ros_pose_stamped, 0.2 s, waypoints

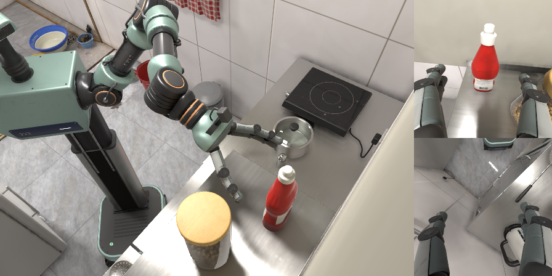R 657 -236 1214, 0 0 -100, 0 100 0, 126, tips 0 -75 146, 12 74 147, -12 74 147. L 541 624 1673, 59 68 -44, 75 -66 0, 126, tips 0 75 145, 12 -74 147, -12 -74 147. Camera 874 531 2272, -57 1 -82, 11 99 -7
right_pose: {position: {x: 0.6568, y: -0.2365, z: 1.2136}, orientation: {x: 0.000, y: -1.000, z: 0.001, w: 0.001}}
right_gripper: {position: 0.1261}
right_thumb: {thumb_x: 0.0000, thumb_y: -0.0749, thumb_z: 0.1456}
right_index: {index_x: 0.0115, index_y: 0.0736, index_z: 0.1467}
right_middle: {middle_x: -0.0115, middle_y: 0.0736, middle_z: 0.1467}
left_pose: {position: {x: 0.5405, y: 0.6245, z: 1.6730}, orientation: {x: -0.773, y: -0.351, z: -0.481, w: 0.220}}
left_gripper: {position: 0.1261}
left_thumb: {thumb_x: 0.0000, thumb_y: 0.0751, thumb_z: 0.1454}
left_index: {index_x: 0.0115, index_y: -0.0741, index_z: 0.1465}
left_middle: {middle_x: -0.0115, middle_y: -0.0741, middle_z: 0.1465}

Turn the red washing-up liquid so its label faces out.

right_pose: {position: {x: 0.6567, y: -0.2364, z: 1.2136}, orientation: {x: 0.000, y: -1.000, z: 0.000, w: 0.001}}
left_pose: {position: {x: 0.5456, y: 0.6283, z: 1.6680}, orientation: {x: -0.769, y: -0.354, z: -0.484, w: 0.223}}
left_thumb: {thumb_x: 0.0000, thumb_y: 0.0737, thumb_z: 0.1454}
left_index: {index_x: 0.0115, index_y: -0.0726, index_z: 0.1465}
left_middle: {middle_x: -0.0115, middle_y: -0.0726, middle_z: 0.1465}
